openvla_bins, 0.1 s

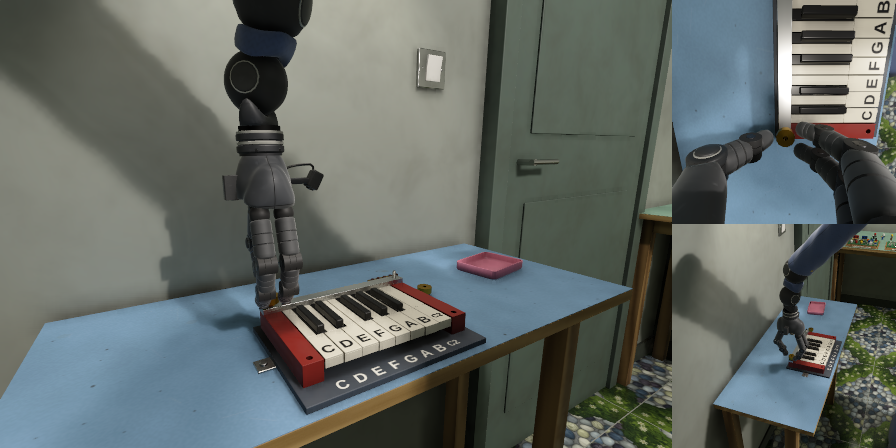R -92 84 476, 2 98 19, 43 17 -89, 27, tips 0 -25 176, 15 24 178, -15 24 178. Base. Camera 1047, -1 -98 -20

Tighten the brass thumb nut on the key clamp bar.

127 128 128 127 90 120 45 128 128 128 128 128 128 128 128 128 128 128 128
